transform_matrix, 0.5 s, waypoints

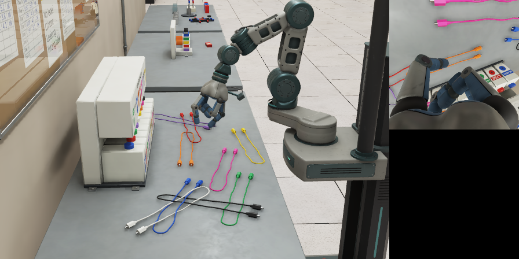R 463 -73 118, 35 18 -92, 82 43 39, 42, tips 0 -30 157, -23 0 94, 0 31 157, 14 0 121. Base. Camera 565 1698 789, -3 -93 -37, -100 4 -1
matrix: -0.463 0.816 0.346 0.463 0.886 0.426 0.183 -0.073 0.002 0.391 -0.920 0.118; gripper: 0.042; thumb: 0.000 -0.030 0.157; index: -0.023 0.000 0.094; middle: 0.000 0.031 0.157; ring: 0.014 0.000 0.121
base: 0.000 0.000 0.000

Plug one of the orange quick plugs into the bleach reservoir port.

matrix: -0.222 0.872 0.436 0.538 0.965 0.131 0.229 0.019 0.142 0.471 -0.870 0.059; thumb: 0.000 -0.031 0.157; index: -0.024 0.000 0.099; ring: 0.022 0.000 0.106
